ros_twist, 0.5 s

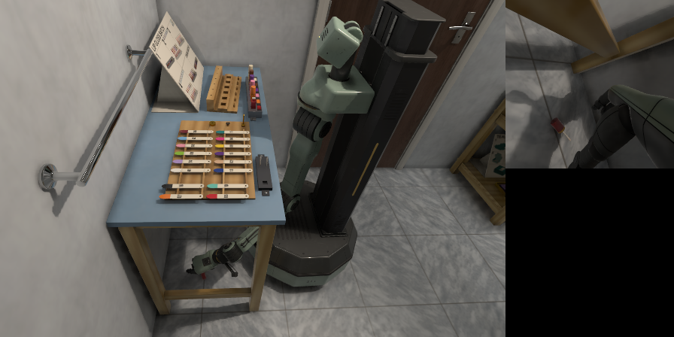R 526 175 98, 17 -47 -87, 94 34 0, 82, tips 20 -12 148, 20 125 148, 8 52 89, -13 48 80. Base. Camera 407 841 1415, -10 -71 -69, -99 8 6

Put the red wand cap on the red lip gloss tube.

twist: {linear: {x: 0.000, y: 0.000, z: -0.017}, angular: {x: 0.00, y: 0.00, z: 0.00}}
gripper: {position: 0.064}
thumb: {thumb_x: 0.000, thumb_y: 0.028, thumb_z: 0.001}
index: {index_x: 0.000, index_y: -0.028, index_z: 0.002}
middle: {middle_x: 0.000, middle_y: 0.000, middle_z: 0.000}
ring: {ring_x: 0.000, ring_y: 0.000, ring_z: 0.000}
cmd_vel: {linear: {x: 0.000, y: 0.000}, angular: {z: 0.000}}
